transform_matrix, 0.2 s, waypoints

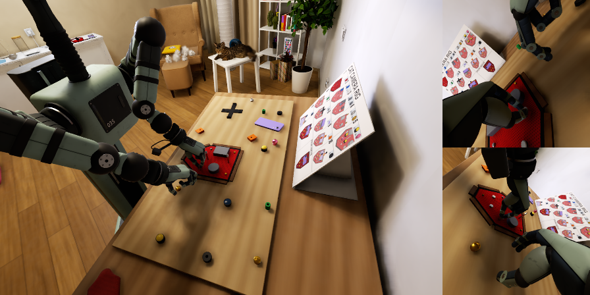R 439 -143 78, 0 0 -100, 53 85 0, 48, tips 13 9 104, 20 70 105, 6 70 105, -8 34 55. L 433 -16 46, 4 0 -100, -99 -11 -4, 0, tips 13 -34 104, 14 -46 105, 6 -38 53, -8 -36 48. Base. Camera 743 -467 590, -32 68 -66, 94 33 -11
right matrix: -0.848 0.530 0.002 0.439 0.530 0.848 0.000 -0.143 -0.002 0.001 -1.000 0.078; gripper: 0.048; thumb: 0.013 0.009 0.104; index: 0.020 0.070 0.105; middle: 0.006 0.070 0.105; ring: -0.008 0.034 0.055
left matrix: 0.105 -0.994 0.039 0.433 -0.994 -0.106 -0.003 -0.016 0.008 -0.039 -0.999 0.046; gripper: 0.000; thumb: 0.013 -0.034 0.104; index: 0.014 -0.046 0.105; middle: 0.006 -0.038 0.053; ring: -0.008 -0.036 0.048
base: 0.000 0.000 0.000

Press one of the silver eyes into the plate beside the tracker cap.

right matrix: -0.848 0.530 0.002 0.440 0.530 0.848 -0.001 -0.143 -0.002 0.001 -1.000 0.078; index: 0.019 0.070 0.105; middle: 0.006 0.069 0.105
left matrix: 0.107 -0.993 0.041 0.434 -0.994 -0.108 -0.003 -0.017 0.008 -0.041 -0.999 0.042; thumb: 0.013 -0.040 0.102; index: 0.014 -0.041 0.103; middle: 0.005 -0.038 0.053
